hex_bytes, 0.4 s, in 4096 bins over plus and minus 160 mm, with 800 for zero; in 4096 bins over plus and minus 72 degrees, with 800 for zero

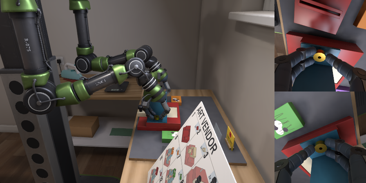R 64 426 738, 9 98 20, -89 0 45, 19, tips 0 -19 144, 12 17 146, -12 17 145. L 89 425 909, -2 97 -23, 100 1 -4, 19, tips 0 19 143, 12 -16 145, -12 -18 146. Base. Camera 506, -2 39 92, 100 5 0

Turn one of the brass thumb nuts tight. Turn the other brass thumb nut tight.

7F87ED7FE7918065FAFFF8008EA7AA80073C7C28007497C580B7EC7FB7827FE602E308007BE7F980083C7F68008527EA800800800
